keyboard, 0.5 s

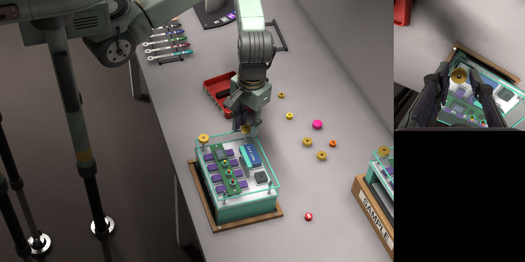R 126 1007 964, 0 100 0, 72 0 -69, 33. Base. Camera 1135, 0 73 68, 100 0 0

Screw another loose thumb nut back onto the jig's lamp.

> w1 q57
